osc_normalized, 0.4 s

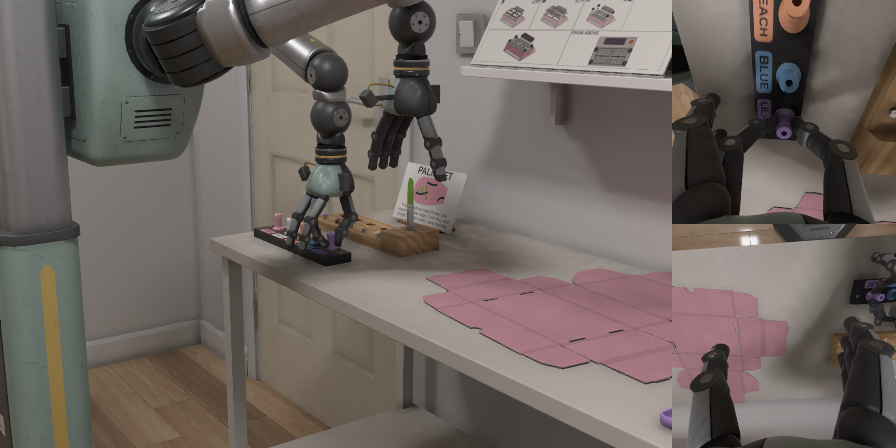R 463 -225 208, 0 0 -100, -1 100 0, 126, tips 0 -75 145, 23 74 147, 0 74 147, -23 74 147. L 447 -10 40, -2 -1 -100, 100 -2 -2, 9, tips 0 15 144, 23 -77 145, 0 -12 146, -23 -77 145. Base. Camera -445 -1340 448, 55 80 -23, 83 -56 -1

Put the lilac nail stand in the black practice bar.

[-0.003, 0.001, 0.002, 0.000, 0.000, 0.000, -1.00, 0.000, 0.000, 0.000, 0.000, 0.000, 0.000, 0.000, 0.000, 0.000, 0.000, 0.000, 0.000, -0.003, -0.001, -0.078, 0.000, 0.000, 0.000, 1.00, 0.000, -0.027, -0.012, 0.000, 0.000, 0.000, 0.000, 0.043, -0.021, 0.000, 0.000, 0.000, 0.000, 0.000, 0.000]
